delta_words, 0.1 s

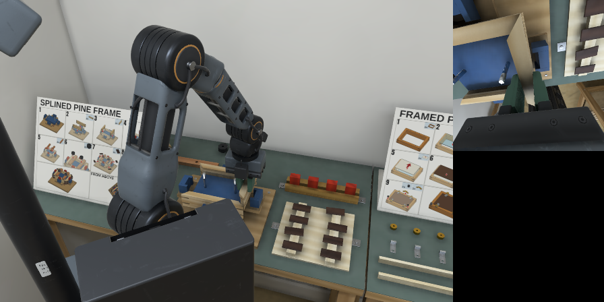R 21 744 811, 0 100 0, 95 0 -31, 17. Base. Camera 882, -3 61 79, 100 4 0

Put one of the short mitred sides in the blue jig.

R down 18 tipaway 0 close 17
